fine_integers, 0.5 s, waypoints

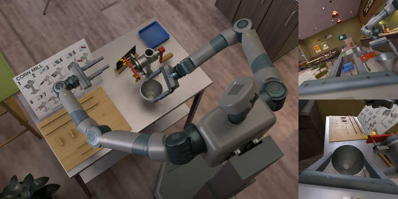R 508 108 110, 15 73 -67, 98 -20 0, 119. L 711 278 249, 9 -99 7, -96 -11 -24, 42. Camera -206 607 1920, 34 -23 -91, -50 -86 4
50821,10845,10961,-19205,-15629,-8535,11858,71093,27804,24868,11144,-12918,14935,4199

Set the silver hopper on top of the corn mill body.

48114,10270,16718,-19234,-15580,-8679,10838,71053,27837,24882,11163,-12921,14945,4198
